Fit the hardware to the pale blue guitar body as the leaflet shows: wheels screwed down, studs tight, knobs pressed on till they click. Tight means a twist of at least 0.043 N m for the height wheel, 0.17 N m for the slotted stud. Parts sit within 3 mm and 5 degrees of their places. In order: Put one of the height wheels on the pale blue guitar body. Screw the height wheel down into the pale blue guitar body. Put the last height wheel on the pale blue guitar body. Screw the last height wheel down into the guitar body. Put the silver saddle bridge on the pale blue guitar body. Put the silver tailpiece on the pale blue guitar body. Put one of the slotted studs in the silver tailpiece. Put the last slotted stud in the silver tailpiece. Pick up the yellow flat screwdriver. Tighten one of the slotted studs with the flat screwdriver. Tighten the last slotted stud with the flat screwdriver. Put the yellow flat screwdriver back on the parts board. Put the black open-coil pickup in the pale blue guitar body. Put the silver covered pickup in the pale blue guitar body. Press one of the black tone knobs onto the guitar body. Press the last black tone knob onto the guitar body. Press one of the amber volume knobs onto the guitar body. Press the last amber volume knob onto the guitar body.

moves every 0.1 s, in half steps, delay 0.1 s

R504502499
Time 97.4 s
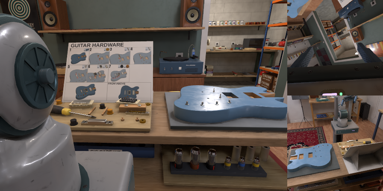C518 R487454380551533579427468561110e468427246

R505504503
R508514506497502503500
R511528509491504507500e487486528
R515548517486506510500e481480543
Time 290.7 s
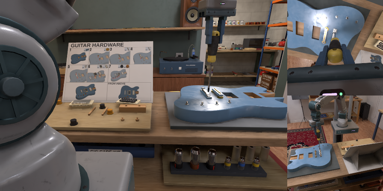C518 R562508400501600500407501463031e503441341

R506500529501408502500
R506500529499408502500
R508502529498408501500
R507500531500406500500
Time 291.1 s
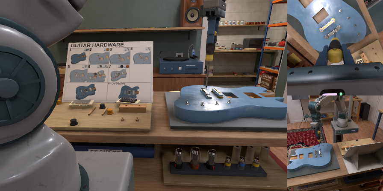C518 R563508406501600500451500413031e508445343

R506498529500406500500
R507500531500406500500
R509500531498408501500
R509500531499408502500
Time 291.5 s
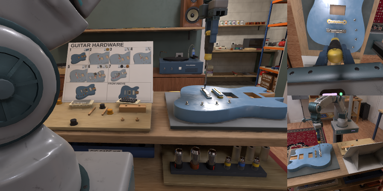C518 R563507412501600500517500401031e512449345

R507500531501406502500
R507500531500406500500
R507500533500406500500
R509500531500414500500
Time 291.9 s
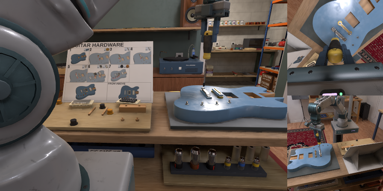C518 R564507418501600500575499434031e517456348

R508500521500446500500
R507500510500480500500
R504500505
hold
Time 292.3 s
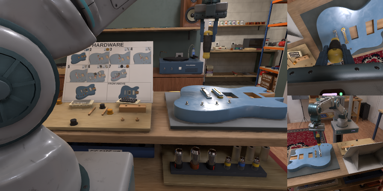C518 R564507422501600500595499470031e519461351

R505500505500498500500
R505506505501496502500
R504512505499494502500
R505514503
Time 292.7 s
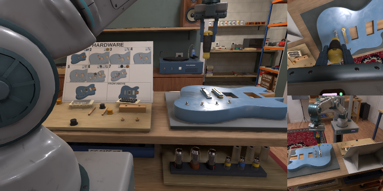C518 R564507422501600500596500472031e519462351

R505510503
R505506503
R505506505
hold
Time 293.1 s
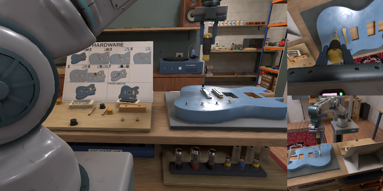C518 R564509422500600500596500473031e519461350

hold
R505504505
R505500505
R505498503
R504498501
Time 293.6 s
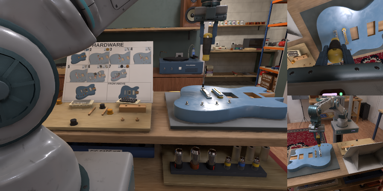C518 R564509422500600499596500473031e519462351

hold
hold
hold
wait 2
R505506505
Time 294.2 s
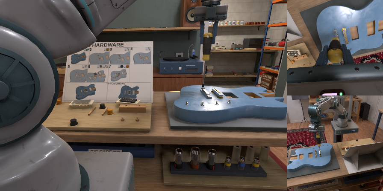C518 R564509421500600499596500473031e519461350

R504508505
R504506505
hold
R505504505
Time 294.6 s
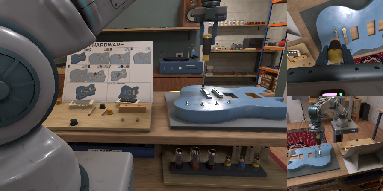C518 R564510421500600499596500473031e519461350

hold
R505504505501506502500
R507504502501544502500
R507504502500586500500
R507504502500608500500
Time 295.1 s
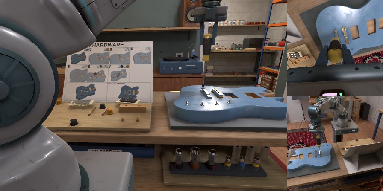C518 R564510421500600500592500462031e519461350

R506504500500610500500
R506504500501610502500
R506504500501610502500
R504504501500610500500
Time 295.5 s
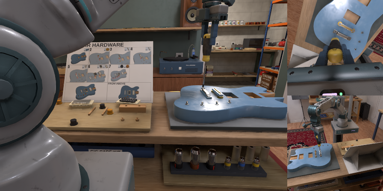C518 R565510420500600500538500407031e517460351

R502504501500610500500
R502504501500610500500e459462495
R502504501500610500500
R501504502500610500500
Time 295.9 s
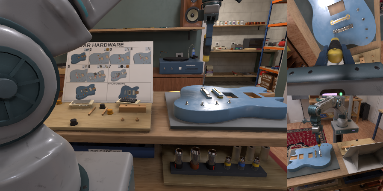C518 R564510419500600500460500408031e514458352

R501504502502612499500
R501504504500612500500
R501504504500610500500
R500504506500610500500
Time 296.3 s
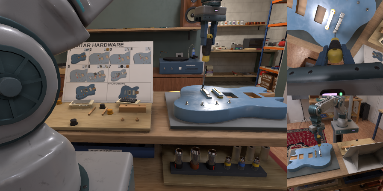C518 R564510419501600500406501466031e511457353

R500504506502602499500
R502500506500562500500
R505496505500516500500
R505494505500482500500
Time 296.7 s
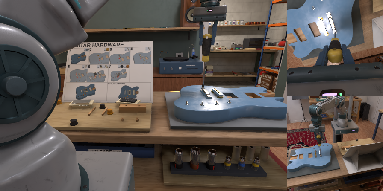C518 R563510419501600500405501531031e509457355

R505492503502458499500
R507496504502426499500
R509500504500398500500
R511502503501384502500
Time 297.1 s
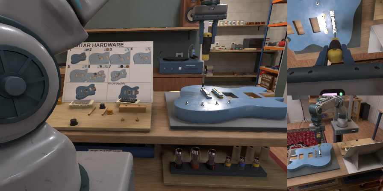C518 R563508419501600500400501502031e509457354

R509502504499382502500
R510500506500382500500
R508500508500380500500
R506500507500380500500
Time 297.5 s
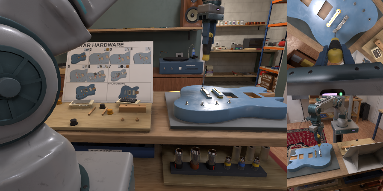C518 R564509419500600500433500426031e513458352

R507502509500380500500
R507500509500380500500
R505500509501380502500
R505500509501380502500
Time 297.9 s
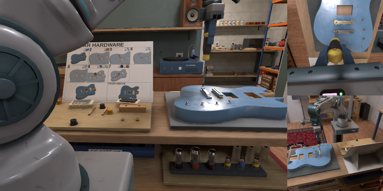C518 R565509420500600500514500401031e516459351

R505502509500380500500
R502502508500382500500
R500502508500390500500
R502502506500428500500
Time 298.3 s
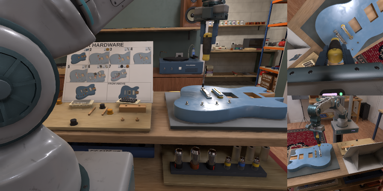C518 R564509421499600500584501446031e518461350

hold
R505500503500496500500
hold
R505500505
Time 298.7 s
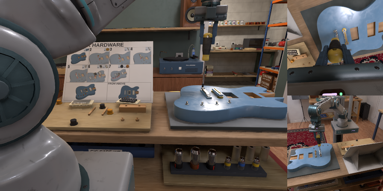C518 R564509421500600500597500476031e519461350

hold
R505502503
R507506502
R507508502
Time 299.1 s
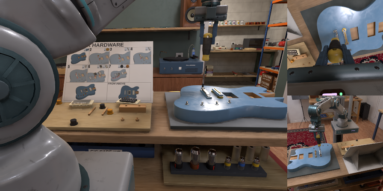C518 R564509421500600500597500476031e519461350

hold
R505508505498498501500
hold
hold
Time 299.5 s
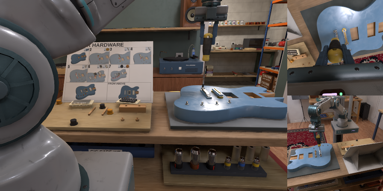C518 R564509421500600500597500476031e519461350

R505502503
R505498503
R505496503
hold
